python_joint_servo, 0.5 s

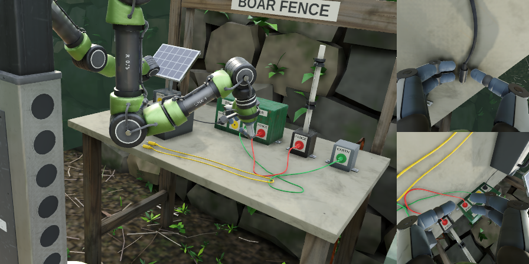R joints 47 -6 131 8 -103 -105, 401 -403 157, 57 42 -70, 16 78 60, 25, tips 0 -21 129, 12 20 131, -12 21 131. L joints -3 37 48 -38 -99 -62, 662 258 1, 8 4 -100, -41 91 0, 25, tips 0 22 129, 12 -20 130, -12 -20 131. Torso joints 648. Base. Camera -660 -870 552, 81 47 -35, 53 -85 9
right.servo_j([0.828, -0.110, 2.288, 0.133, -1.802, -1.831])
right.gripper.move(0.025)
right.move_thumb(0.000, -0.021, 0.129)
right.move_index(0.012, 0.020, 0.131)
right.move_middle(-0.012, 0.021, 0.131)
left.servo_j([-0.060, 0.638, 0.844, -0.658, -1.735, -1.085])
left.gripper.move(0.025)
left.move_thumb(0.000, 0.022, 0.129)
left.move_index(0.012, -0.020, 0.130)
left.move_middle(-0.012, -0.020, 0.131)
torso.move(0.648)
base.move(0.000, 0.000, 0.000)

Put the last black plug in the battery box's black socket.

right.servo_j([0.824, -0.108, 2.286, 0.130, -1.803, -1.828])
right.move_middle(-0.012, 0.022, 0.131)
left.servo_j([-0.059, 0.645, 0.816, -0.654, -1.719, -1.074])
left.gripper.move(0.017)
left.move_thumb(0.000, 0.018, 0.129)
left.move_index(0.012, -0.017, 0.130)
left.move_middle(-0.012, -0.015, 0.131)
